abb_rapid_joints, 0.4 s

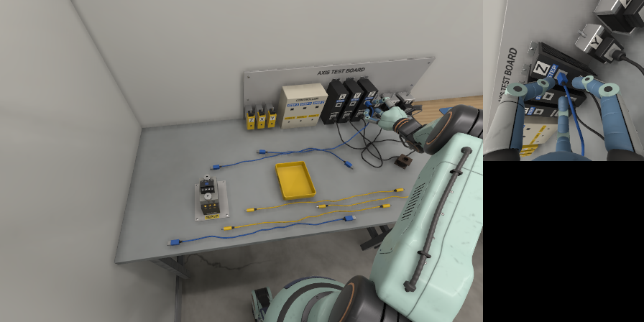R joints 47 61 70 114 52 45, 650 -457 976, 96 1 -27, -27 1 -96, 33, tips 0 -24 147, 21 12 146, -21 12 146. Torso joints 299. Base. Head -8 54. Camera 44 200 1542, 58 -8 -81, -14 -99 0
MoveAbsJ [46.6,61.5,69.8,113.7,52.0,44.9], vmax, fine, tool0;
g_MoveTo 32.7;
Set_thumb [0.0,-24.2,146.8];
Set_index [21.3,12.3,146.2];
Set_middle [-21.2,11.9,146.2];
Set_torso [298.8];
Set_base [0.0,0.0,0.0];
Set_head [-8.0,53.9];

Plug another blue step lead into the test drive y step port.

MoveAbsJ [45.4,48.9,87.1,115.6,42.5,50.4], vmax, fine, tool0;
g_MoveTo 31.6;
Set_thumb [0.0,-23.6,147.1];
Set_index [21.0,12.3,146.2];
Set_middle [-20.8,11.8,146.1];
